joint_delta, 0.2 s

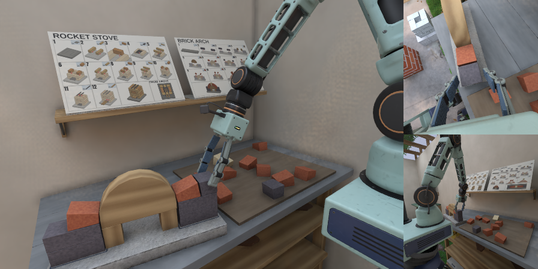R joints 23 23 42 131 25 21 -86, 399 215 945, 9 45 -89, 98 -20 0, 71. Torso joints 367. Base. Camera -68 524 1222, 81 -51 -27, -54 -84 -5

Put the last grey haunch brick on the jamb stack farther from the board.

R554454527504518552478500 B500500500
